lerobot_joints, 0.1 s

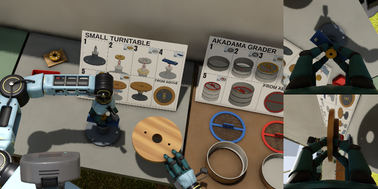R joints -4 29 6 102 122 -63 98, 482 -186 125, 43 90 11, 4 10 -99, 5, tips 19 -11 130, 19 10 130, -19 10 130, -19 -11 131. L joints 92 33 -88 93 -88 92 -146, 496 114 120, 0 0 -100, -90 43 0, 10, tips 19 13 131, 19 -13 131, -19 -14 131, -19 14 131. Torso joints 649. Base. Camera -275 -353 1717, 50 21 -84, 49 -87 8
{"right_j1.pos": -4.3, "right_j2.pos": 28.8, "right_j3.pos": 6.3, "right_j4.pos": 102.1, "right_j5.pos": 121.8, "right_j6.pos": -63.3, "right_j7.pos": 97.7, "right_grip.pos": 4, "right_thumb_x.pos": 18.6, "right_thumb_y.pos": -11.1, "right_thumb_z.pos": 130.3, "right_index_x.pos": 18.6, "right_index_y.pos": 9.7, "right_index_z.pos": 130.3, "right_middle_x.pos": -18.6, "right_middle_y.pos": 9.7, "right_middle_z.pos": 130.3, "right_ring_x.pos": -18.6, "right_ring_y.pos": -10.9, "right_ring_z.pos": 130.9, "left_j1.pos": 92.2, "left_j2.pos": 33.2, "left_j3.pos": -88.5, "left_j4.pos": 92.8, "left_j5.pos": -88.3, "left_j6.pos": 92.4, "left_j7.pos": -146.0, "left_grip.pos": 9, "left_thumb_x.pos": 18.6, "left_thumb_y.pos": 13.0, "left_thumb_z.pos": 131.2, "left_index_x.pos": 18.6, "left_index_y.pos": -13.4, "left_index_z.pos": 131.1, "left_middle_x.pos": -18.6, "left_middle_y.pos": -13.5, "left_middle_z.pos": 131.2, "left_ring_x.pos": -18.6, "left_ring_y.pos": 13.8, "left_ring_z.pos": 131.2, "t1.pos": 648.6, "forward.pos": 0.0, "left.pos": 0.0, "turn_left.pos": 0.0}

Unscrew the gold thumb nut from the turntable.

{"right_j1.pos": -4.2, "right_j2.pos": 28.5, "right_j3.pos": 6.4, "right_j4.pos": 102.0, "right_j5.pos": 122.1, "right_j6.pos": -63.4, "right_j7.pos": 97.3, "right_grip.pos": 0, "right_thumb_x.pos": 18.6, "right_thumb_y.pos": 20.6, "right_thumb_z.pos": 109.7, "right_index_x.pos": 18.6, "right_index_y.pos": -33.3, "right_index_z.pos": 92.2, "right_middle_x.pos": -18.6, "right_middle_y.pos": -33.3, "right_middle_z.pos": 91.8, "right_ring_x.pos": -18.6, "right_ring_y.pos": 35.0, "right_ring_z.pos": 84.9, "left_j1.pos": 91.8, "left_j2.pos": 33.2, "left_j3.pos": -88.1, "left_j4.pos": 92.8, "left_j5.pos": -88.5, "left_j6.pos": 92.6, "left_j7.pos": -166.8, "left_grip.pos": 1, "left_thumb_x.pos": 18.6, "left_thumb_y.pos": 8.0, "left_thumb_z.pos": 131.2, "left_index_x.pos": 18.6, "left_index_y.pos": -8.5, "left_index_z.pos": 131.1, "left_middle_x.pos": -18.6, "left_middle_y.pos": -8.6, "left_middle_z.pos": 131.2, "left_ring_x.pos": -18.6, "left_ring_y.pos": 11.7, "left_ring_z.pos": 131.2, "t1.pos": 648.7, "forward.pos": 0.0, "left.pos": 0.1, "turn_left.pos": 0.0}
